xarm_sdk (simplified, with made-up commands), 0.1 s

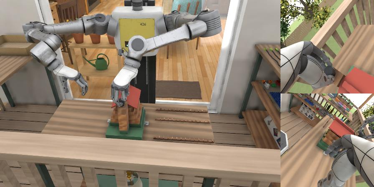R 570 -265 983, 0 0 -100, 2 100 0, 74, tips 11 6 134, 25 96 135, 7 96 136, -12 97 131. L 705 -7 1034, 0 0 -100, -88 47 0, 22, tips 15 -31 134, 26 -70 135, 6 -69 135, -11 -44 69. Base. Camera 1417 153 1574, -81 -9 -57, -9 100 -3
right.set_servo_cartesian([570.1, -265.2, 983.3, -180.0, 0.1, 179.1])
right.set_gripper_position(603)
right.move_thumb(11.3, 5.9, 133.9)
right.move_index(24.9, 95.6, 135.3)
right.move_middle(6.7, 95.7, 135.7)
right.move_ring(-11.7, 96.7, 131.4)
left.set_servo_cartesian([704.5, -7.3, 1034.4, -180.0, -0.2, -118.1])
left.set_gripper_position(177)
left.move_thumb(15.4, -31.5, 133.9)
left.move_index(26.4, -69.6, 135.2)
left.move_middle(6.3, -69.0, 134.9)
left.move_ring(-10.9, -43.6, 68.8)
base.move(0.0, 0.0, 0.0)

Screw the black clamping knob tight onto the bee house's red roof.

right.set_servo_cartesian([569.9, -265.3, 983.5, -180.0, 0.1, 179.1])
right.move_thumb(11.1, 5.2, 133.6)
right.move_index(24.4, 95.5, 135.4)
right.move_middle(6.7, 96.3, 135.6)
left.set_servo_cartesian([704.7, -7.6, 1034.8, -180.1, -0.1, -130.7])
left.set_gripper_position(54)
left.move_thumb(19.4, -69.4, 116.9)
left.move_index(22.2, -48.7, 128.2)
left.move_middle(5.8, -50.7, 126.7)
left.move_ring(-11.0, -43.6, 65.8)
base.move(-0.2, -0.1, 0.0)
